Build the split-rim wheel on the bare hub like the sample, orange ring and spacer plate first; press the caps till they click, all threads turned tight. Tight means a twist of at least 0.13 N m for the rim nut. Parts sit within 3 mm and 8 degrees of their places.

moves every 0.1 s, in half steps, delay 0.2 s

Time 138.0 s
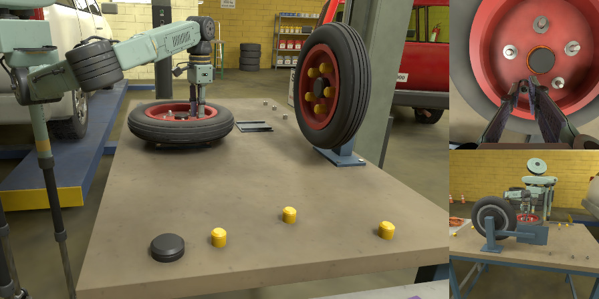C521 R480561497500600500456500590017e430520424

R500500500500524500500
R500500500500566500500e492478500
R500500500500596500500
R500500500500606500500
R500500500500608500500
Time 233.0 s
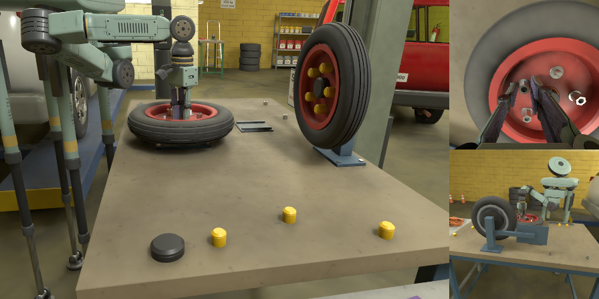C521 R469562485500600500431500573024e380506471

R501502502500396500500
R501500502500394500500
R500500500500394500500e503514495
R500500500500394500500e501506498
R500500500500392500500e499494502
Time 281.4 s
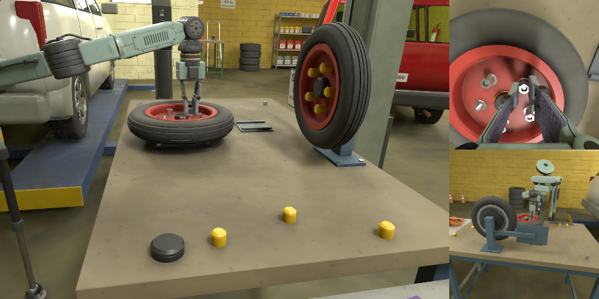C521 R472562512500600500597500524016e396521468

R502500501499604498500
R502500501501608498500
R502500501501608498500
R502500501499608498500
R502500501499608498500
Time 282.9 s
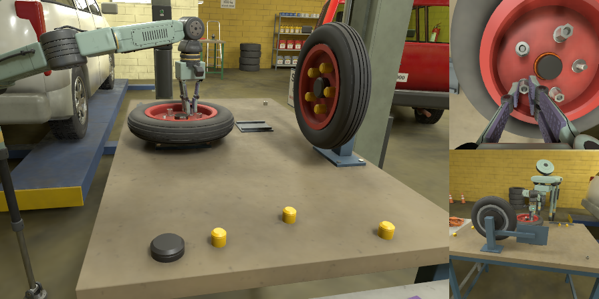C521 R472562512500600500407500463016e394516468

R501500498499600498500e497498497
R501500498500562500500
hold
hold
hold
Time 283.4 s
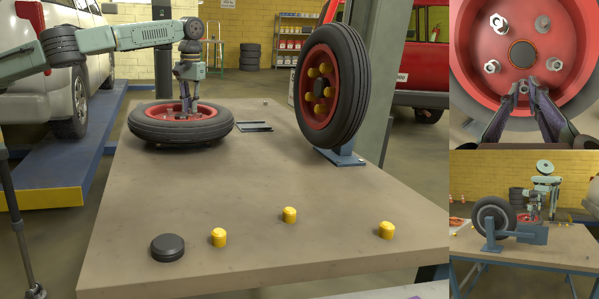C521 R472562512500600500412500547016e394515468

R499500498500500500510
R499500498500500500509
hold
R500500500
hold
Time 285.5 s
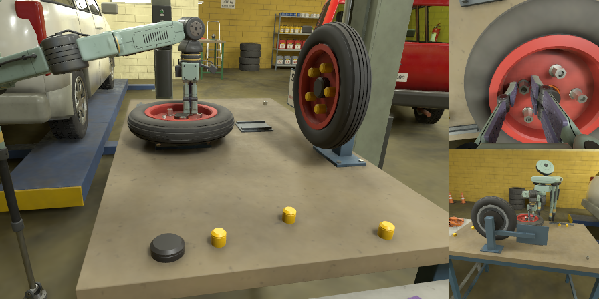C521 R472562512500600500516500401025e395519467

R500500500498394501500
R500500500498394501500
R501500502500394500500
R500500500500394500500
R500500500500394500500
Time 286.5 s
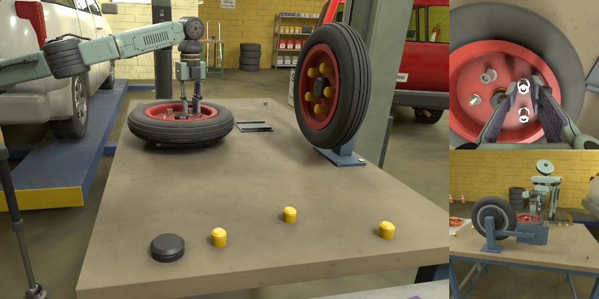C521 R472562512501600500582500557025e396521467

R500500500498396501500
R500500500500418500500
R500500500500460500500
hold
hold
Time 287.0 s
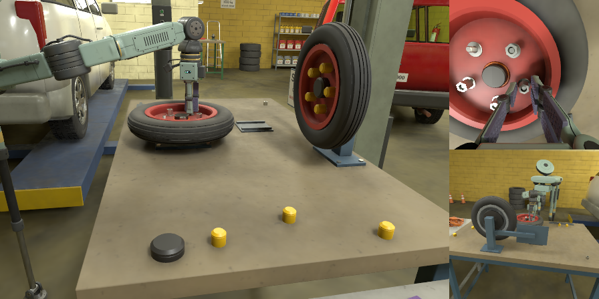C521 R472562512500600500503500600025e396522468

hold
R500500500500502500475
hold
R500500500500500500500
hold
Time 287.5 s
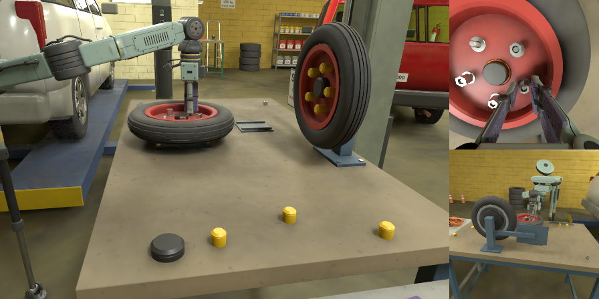C521 R472562512500600500499500600020e396522468

hold
hold
hold
hold
R500500500500522500500
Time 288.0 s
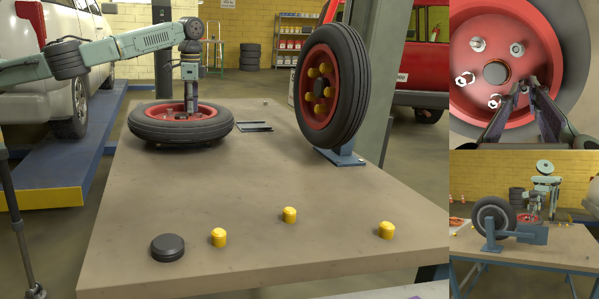C521 R472562512500600500499500600016e396522468

R500500500500562500500
R500500500500590500500
R500500500500600500500
R500500500500600500500
R500500500500600500500
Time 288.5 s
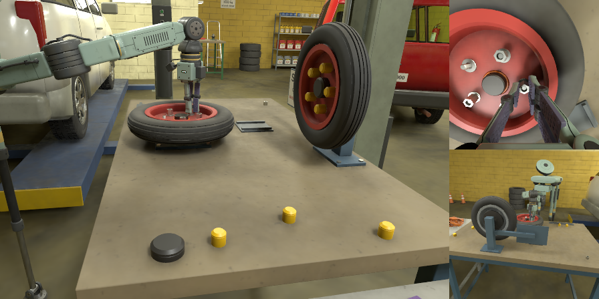C521 R472562512500600500546500589016e396522468

R501500502502602499500e499504498
R501500502500600500500
R501500502499600498500
R501500502499600498500
R502500501501600498500
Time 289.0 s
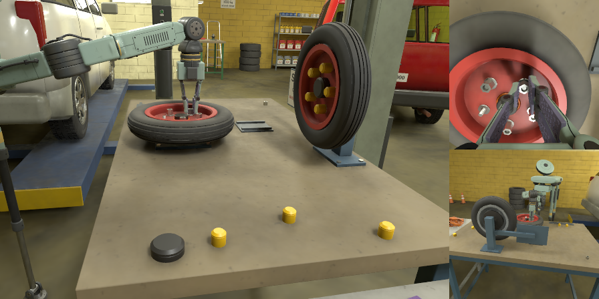C521 R472562512500600500599500513016e396521468

R502500501501602498500
R502500501499598498500
R502500501499600498500
R502500501499600498500
R502500501499600498500
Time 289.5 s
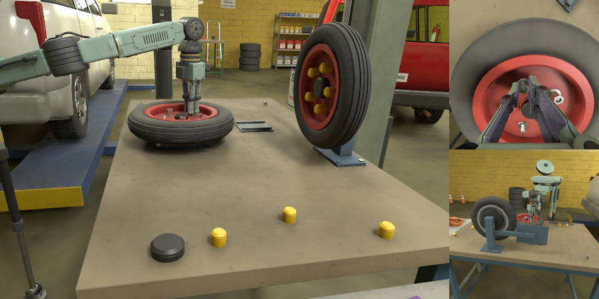C521 R472562512500600500569500428016e395520468

R502500501499602498500
R502500499499600498500
R502500499499602498500
R502500499499600498500
R502500499499600498500
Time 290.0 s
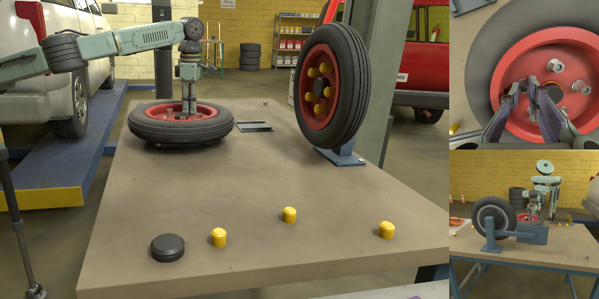C521 R472562512500600500481500402016e395518468

R502500499499602498500
R502500499500588500500
R502500499500568500500
R501500498500546500500e502504499
R499500498499528498500
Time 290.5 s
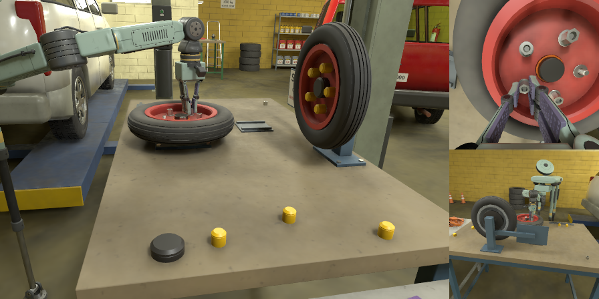C521 R472562512500600500413500451016e394516468

R499500498500514500500
hold
hold
R500500500500502500510
R500500500500502500509
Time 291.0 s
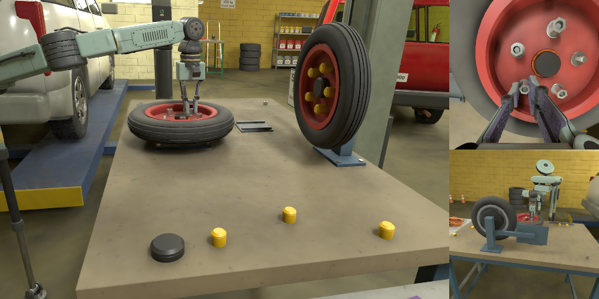C521 R472562512500600500406500467016e394517468

hold
hold
R500500500
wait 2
R499474502
R498446509
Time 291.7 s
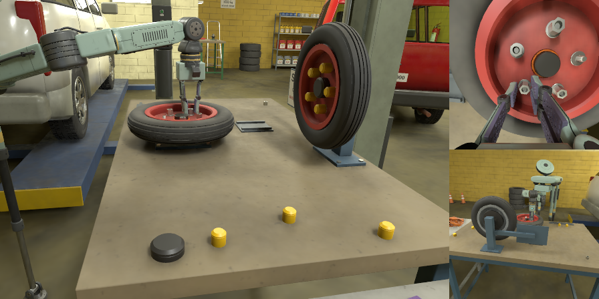C521 R472562512500600500405500468025e394517468

R492438533
R487448559
R484472579
R480494588
R478506595
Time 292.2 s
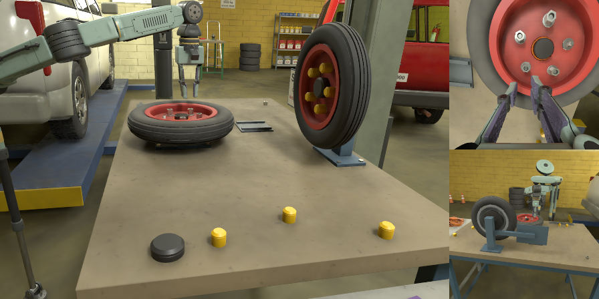C521 R470550521500600500405501468025e395511474

R479508597
R479508593
R479510593
R481522590
R482534579
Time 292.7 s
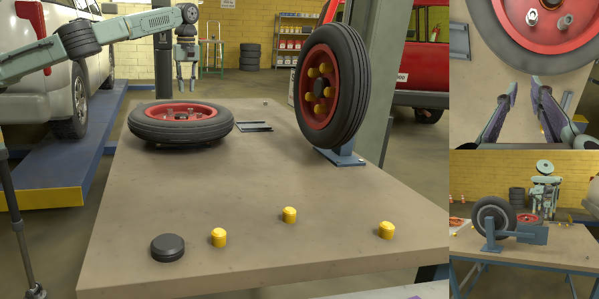C521 R464551547500600500405500468025e397511488

R487546553
R493552527
R500534508
R501514502
hold
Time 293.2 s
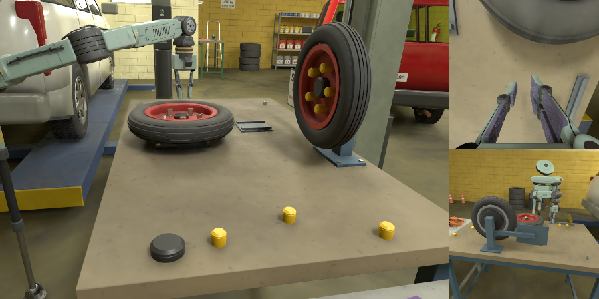C521 R461562562500600500405500468025e399515497

hold
B501501500
B504503500
B510508500
B517513500
B524519500
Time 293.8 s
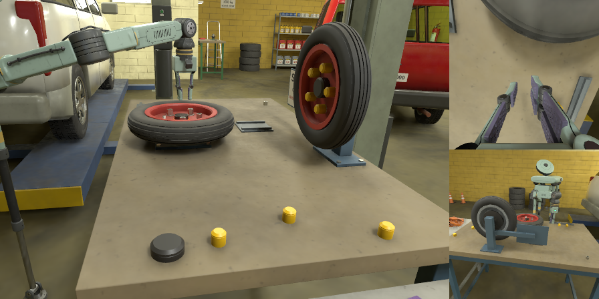C521 R461562562500600500405500468025e400516497

B530524499
B536529499
B541533500
B545536500
B548538499
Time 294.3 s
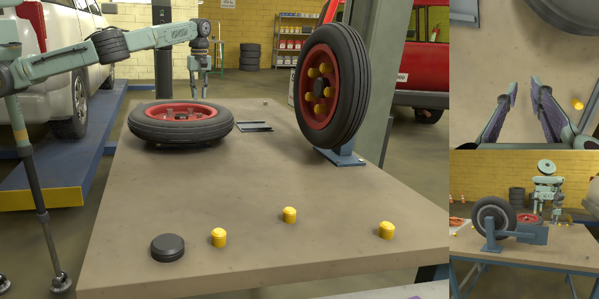C521 R477562571501600500405501468025e415516506

B551540499
B553542499
B552542499
B552542500
B550540500
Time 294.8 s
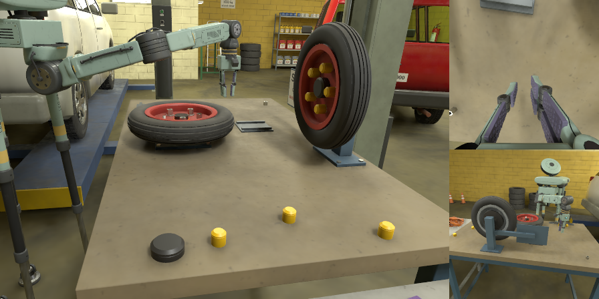C521 R506562588500600500405500468025e444516524

B548538499
B544535499
B541532500
B535528500
B530524499
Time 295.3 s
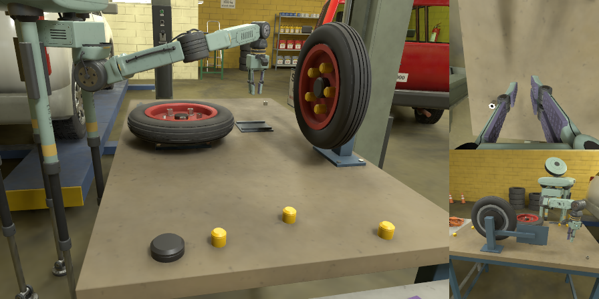C521 R536562606500600500405500468025e474516541

B523519499
B517513500
B510507500
hold
hold
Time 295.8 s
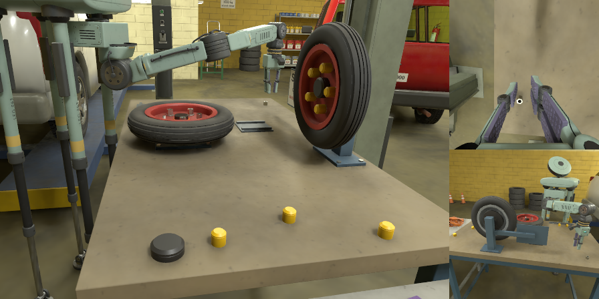C521 R552563616500600500405500469025e490516551

hold
hold
hold
R498502507500472500505
R496504516500444500500
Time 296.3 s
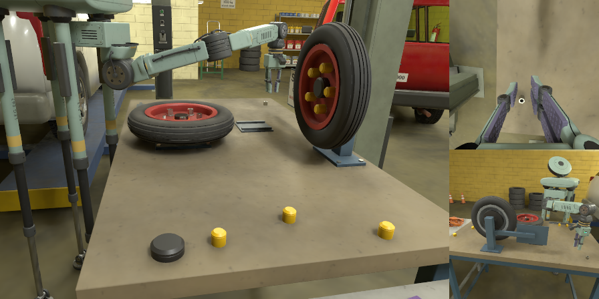C521 R553562616500600500405500469025e491516551

R497508519500436500500
R497510519500434500500
R496508518500434500500
R496508518500432500500
R495508518500434500500
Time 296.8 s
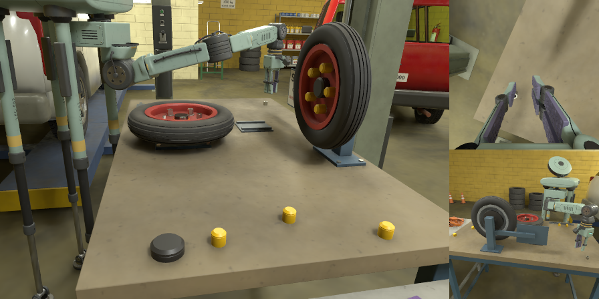C521 R553564620500600500428500430030e492518554

R495508518500434500500
R496508518500434500500
R496508518500434500500
R496508518500434500500
R496508518500434500500
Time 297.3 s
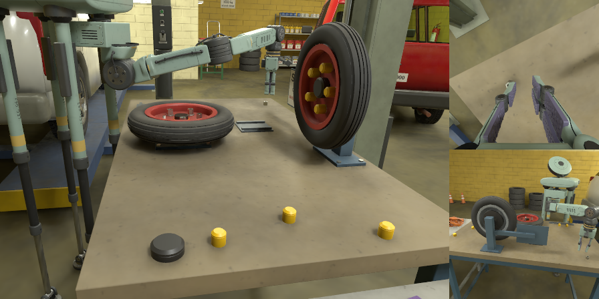C521 R551566624500600500483500401030e492520558

R496508518500434500500
R496508518500434500500
R496510518500434500500
R496510518500434500500
R496510516500434500500
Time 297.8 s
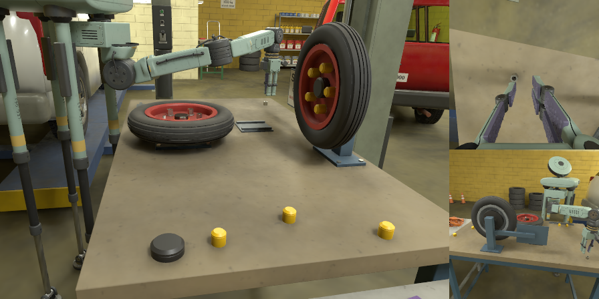C521 R550568629500600500544500410030e492522562

R496512516502438499500
R496512516502454499500
R497512513500472500500
R500510508499488498500
hold
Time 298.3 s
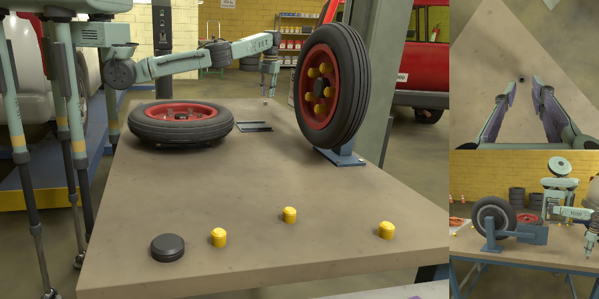C521 R549571634500600500585501448030e493524565

R500502500
hold
hold
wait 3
R498500499
hold
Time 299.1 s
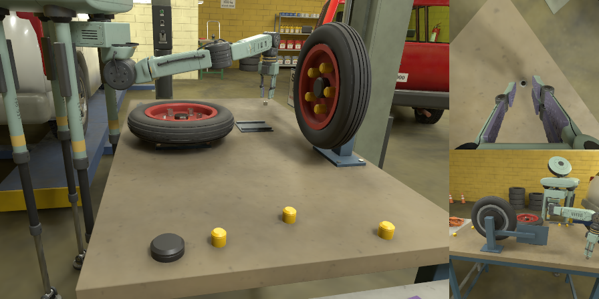C521 R549573635500600500588500452030e493525565

hold
hold
R498514501
R496526499501502502500
R497528497
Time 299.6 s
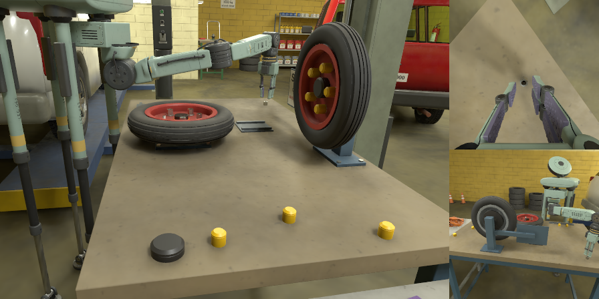C521 R549573635501600500588500452030e493525565

R499524498
R500520500
R499518502
hold
R500504500
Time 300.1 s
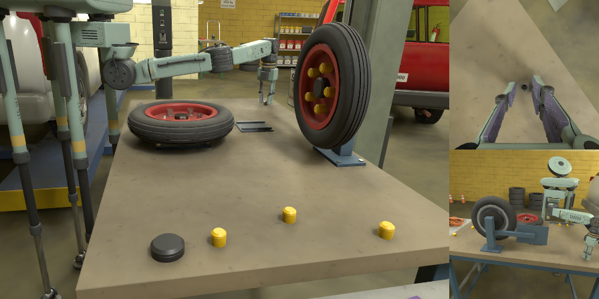C521 R549579634500600500587500452030e493528563

hold
hold
R500500500500500500482
hold
hold
hold
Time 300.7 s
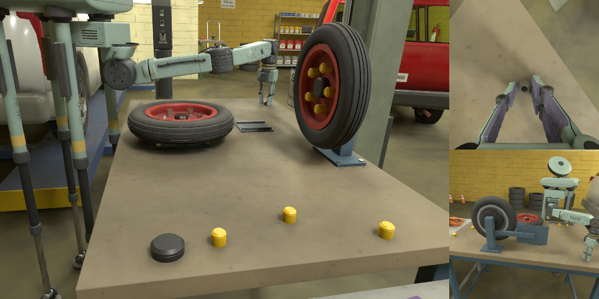C521 R548580634500600500587501452026e494528563

hold
hold
R500500500500500500494
hold
hold
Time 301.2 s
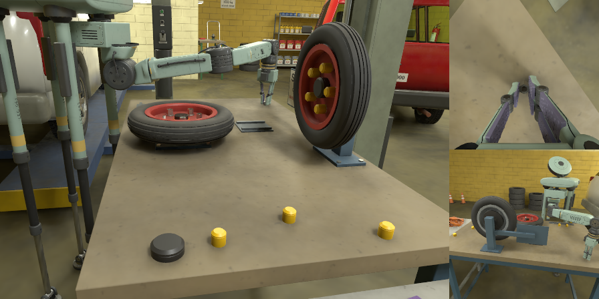C521 R548580634500600500588500452016e494528563

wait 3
R500478500
R500456500
R500444500
R500450500
R500470500498500501500
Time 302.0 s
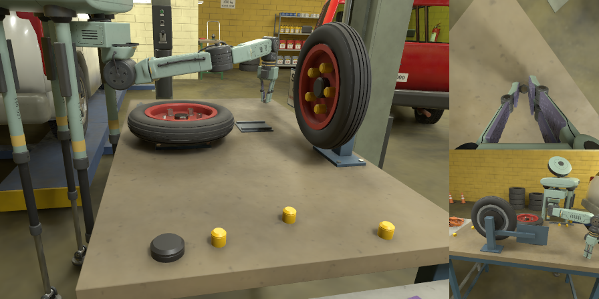C521 R548576634500600501588501452016e493526564

hold
hold
hold
hold
B499497500
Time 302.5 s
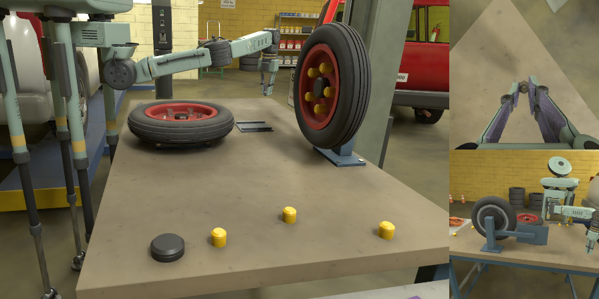C521 R548569634499600500588500452016e492523566

B497493500
B494488500
B492484500
B491479500
B489475500
B487471500
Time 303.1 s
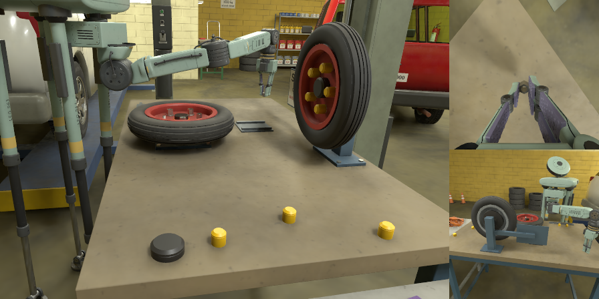C521 R545569629499600500588500452016e488523559

B486468500
B485465500
B483463500
B482461500
B481458500
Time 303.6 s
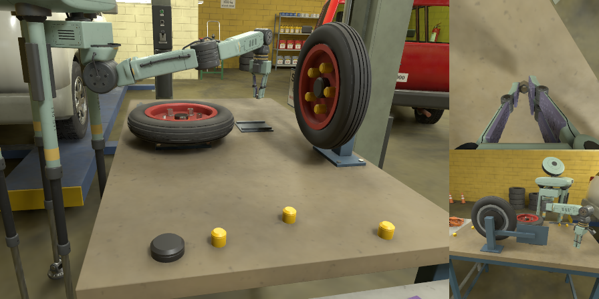C521 R536569615500600500588500452016e480523546

B481457500
B481458500
B482458500
B482458500
B482459500
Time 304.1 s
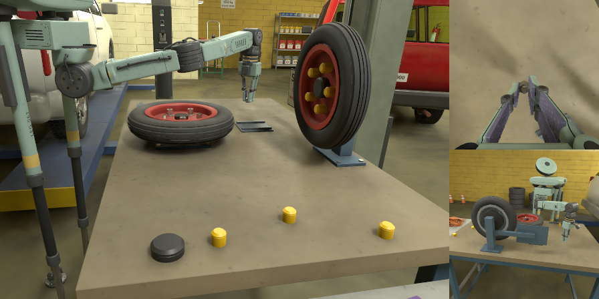C521 R523569594500600500588500452016e467523525

B482461500
B483463500
B484465500
B486468500
B488471500
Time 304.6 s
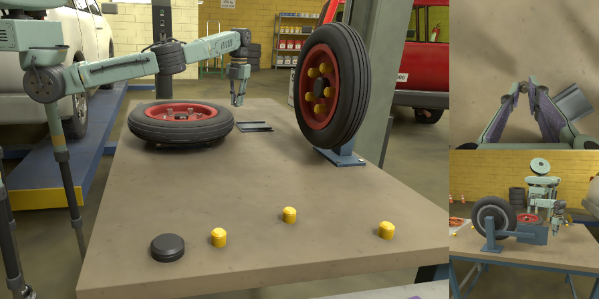C521 R511569573500600500588500452016e454523504

B489476500
B491480500
B493485500
B495489500
B497494500
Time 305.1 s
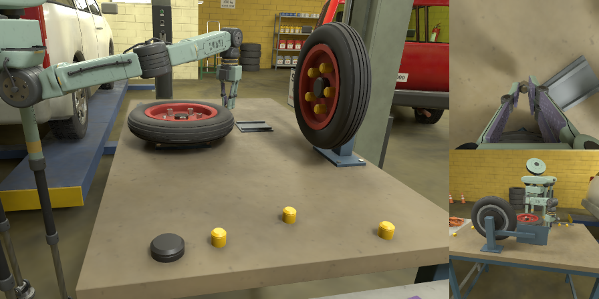C521 R502569559500600500588500452016e446523490

hold
hold
hold
hold
R500470500500476500500
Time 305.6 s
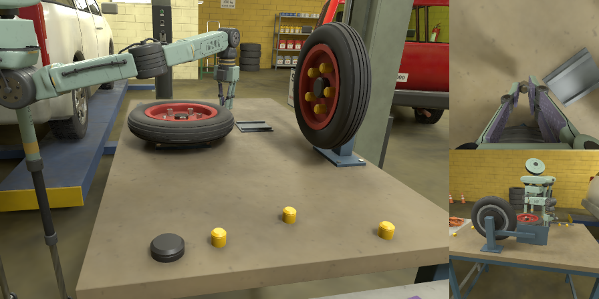C521 R501569557499600500588500452016e444523488

R499442498500452500500
R492422492500444500500
R484416479500442500500
R469436454500442500500
R453460432500442500500
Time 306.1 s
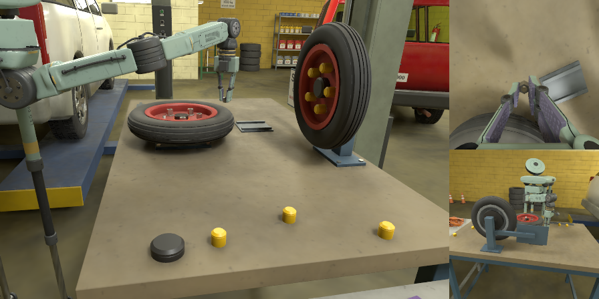C521 R500558556500600500598500479016e443518489

R445484420501444502500
R443496418499444502500
R440502417499442502500
R441500419499442502500
R441500419499442504500e470490403
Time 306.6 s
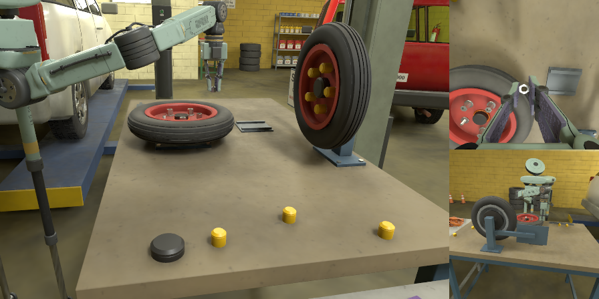C521 R488548538501600500595499532016e442513465

R440500417499442502500e463490402
R440500417501444502500e463502409
R441500419501444504500e454492413
R440500417499442502500e450496414
R441502419499442502500e451510420
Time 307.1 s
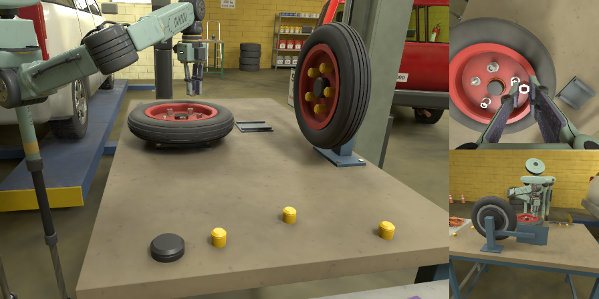C521 R471548516501600500564499577016e434513438

R444514422499444502500e444508422
R447524425499444502500e443514426
R464532452501452502500e459514449
R484538478501462502500e477504475
R494528493499478502500e489500489
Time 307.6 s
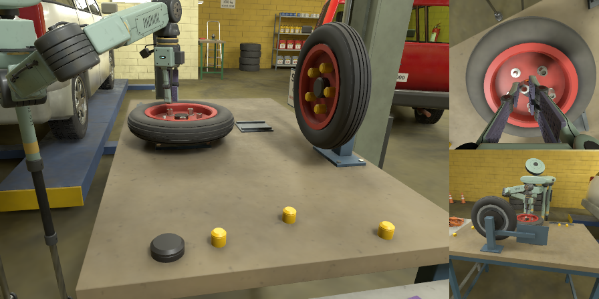C521 R455551493501600500510500599016e417514413

R499512498e497500497
hold
hold
hold
hold
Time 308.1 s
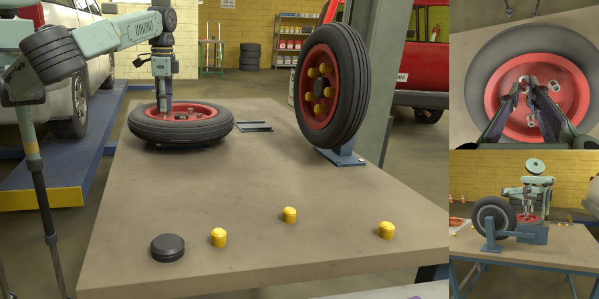C521 R454556491500600500496500600016e416514412

hold
hold
R501500502
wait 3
R499504498
R499510498502500499500
R500514500
